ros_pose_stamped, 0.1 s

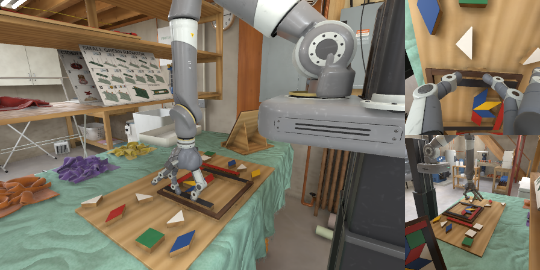R 422 78 876, 5 0 -100, 100 -4 5, 46, tips 0 -35 176, 30 125 157, 0 33 178, -30 125 157. Base. Camera 37 599 1259, 50 -83 -26, -86 -51 -2
pose: {position: {x: 0.4221, y: 0.0775, z: 0.8762}, orientation: {x: 0.722, y: 0.691, z: 0.017, w: 0.016}}
gripper: {position: 0.0455}
thumb: {thumb_x: 0.0000, thumb_y: -0.0355, thumb_z: 0.1759}
index: {index_x: 0.0303, index_y: 0.1247, index_z: 0.1570}
middle: {middle_x: 0.0000, middle_y: 0.0333, middle_z: 0.1783}
ring: {ring_x: -0.0303, ring_y: 0.1247, ring_z: 0.1570}
base: {forward: 0.0000, left: 0.0000, turn_left: 0.000}

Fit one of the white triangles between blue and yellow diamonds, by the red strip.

pose: {position: {x: 0.4109, y: 0.1171, z: 0.8720}, orientation: {x: 0.716, y: 0.698, z: 0.017, w: 0.017}}
gripper: {position: 0.0454}
thumb: {thumb_x: 0.0000, thumb_y: -0.0358, thumb_z: 0.1759}
index: {index_x: 0.0303, index_y: 0.1247, index_z: 0.1567}
middle: {middle_x: 0.0000, middle_y: 0.0327, middle_z: 0.1782}
ring: {ring_x: -0.0303, ring_y: 0.1247, ring_z: 0.1566}
base: {forward: -0.0002, left: 0.0000, turn_left: 0.000}
